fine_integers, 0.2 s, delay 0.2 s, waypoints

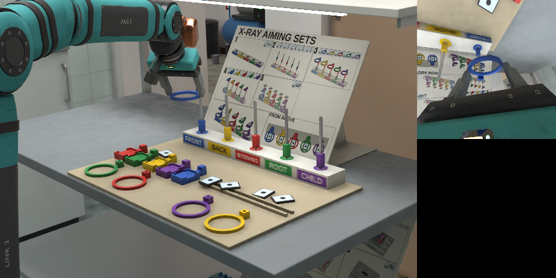R 586 562 153, 37 44 -82, -77 64 0, 73. Camera 92 -961 545, 32 90 -31, 94 -35 -4
58619,56204,15326,-10975,23218,3430,7258

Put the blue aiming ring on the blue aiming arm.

58570,56244,10021,-11019,23217,3447,6268
